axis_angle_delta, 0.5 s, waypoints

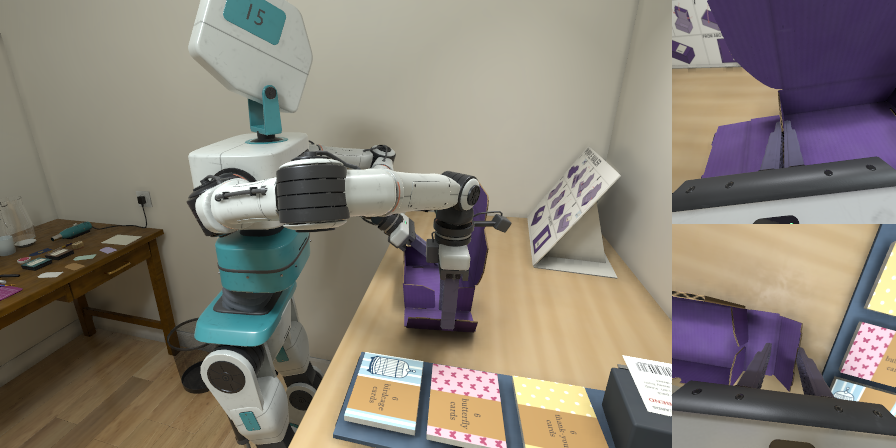R 476 -201 54, 0 7 -100, -1 -100 -7, 46. L 498 100 20, 78 -1 -63, -1 -100 0, 3. Base. Camera 383 -879 498, -17 92 -35, 99 16 -4

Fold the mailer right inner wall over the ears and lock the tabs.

right position: 0.1 1.8 -0.5; rotation: -0.99 0.09 0.08 3.3; gripper: 3.1
left position: -0.1 0.2 -1.7; rotation: 0.02 1.00 0.04 1.0; gripper: 0.0
base: 0.0 0.0 0.0
